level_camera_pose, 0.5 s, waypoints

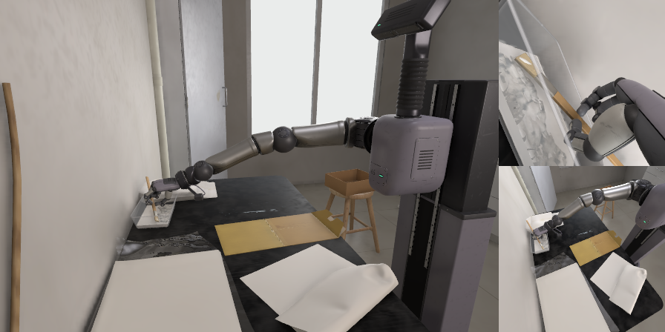R -327 401 934, -55 83 6, -77 -48 -42, 1, tips 15 29 91, 16 48 92, 5 38 53, -8 36 47. Camera 439, 0 28 96, 100 1 0
R418600484445583506423452458001t500500500i500500500m500500500r500500500

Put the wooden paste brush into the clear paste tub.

R418600484445583506423452458009t500496500i499507500m500499506r500498506
